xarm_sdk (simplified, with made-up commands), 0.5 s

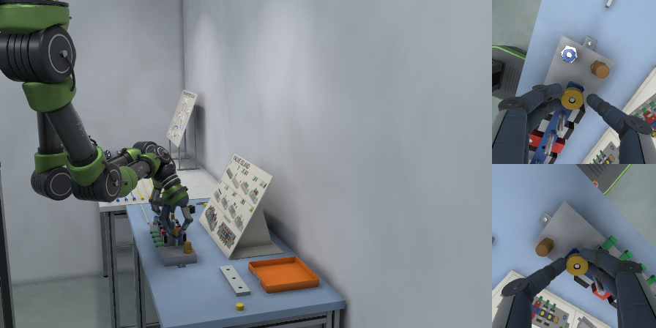R 429 182 893, 0 0 -100, -72 70 0, 18, tips 0 -17 143, 12 16 145, -12 21 146. L 430 409 894, 0 0 -100, 94 34 0, 33, tips 0 26 145, 12 -25 147, -12 -24 146. Base. Camera 168 -1431 1453, 29 94 -21, 96 -29 0
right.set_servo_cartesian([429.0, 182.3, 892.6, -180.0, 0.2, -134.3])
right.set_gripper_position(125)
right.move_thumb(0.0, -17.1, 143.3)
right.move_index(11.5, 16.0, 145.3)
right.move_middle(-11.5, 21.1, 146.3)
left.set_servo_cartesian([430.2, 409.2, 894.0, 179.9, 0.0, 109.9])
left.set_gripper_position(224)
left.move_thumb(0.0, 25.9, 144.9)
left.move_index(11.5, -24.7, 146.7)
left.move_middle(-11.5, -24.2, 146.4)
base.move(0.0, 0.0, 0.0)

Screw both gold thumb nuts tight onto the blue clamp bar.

right.set_servo_cartesian([432.9, 181.7, 894.2, -179.8, 0.2, -132.4])
right.set_gripper_position(42)
right.move_thumb(0.0, -18.0, 143.7)
right.move_index(11.5, 17.3, 145.8)
right.move_middle(-11.5, 22.4, 146.6)
left.set_servo_cartesian([430.3, 409.3, 893.5, 179.9, 0.1, 109.5])
left.set_gripper_position(163)
left.move_thumb(0.0, 21.9, 145.9)
left.move_index(11.5, -19.7, 146.7)
left.move_middle(-11.5, -18.8, 146.4)
base.move(0.1, 0.0, 0.0)
